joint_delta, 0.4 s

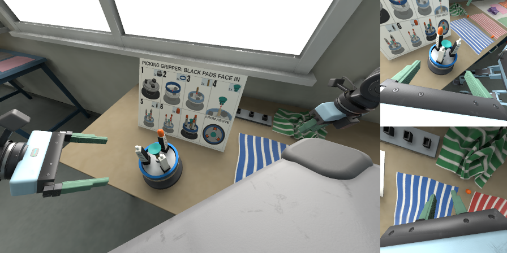R joints 123 119 -88 131 87 -87 28, 272 -535 929, 17 -5 -98, -29 -96 0, 37. L joints 120 62 -90 126 121 -46 -40, 411 107 989, -1 -78 -62, -100 2 0, 108. Torso joints 381. Base. Head -25 50. Camera 193 -32 1279, 58 -27 -77, -42 -91 0

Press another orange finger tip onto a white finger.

R497602435457466560386500 L502500501500500499501500 B500500500 E500500
